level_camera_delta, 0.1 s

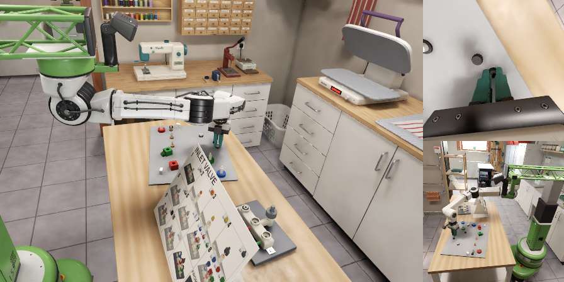R 80 740 1156, 0 100 0, 97 0 -24, 12. Base. Camera 769, 4 53 85, 100 -7 0

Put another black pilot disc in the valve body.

R500488500500500500488 B500500500
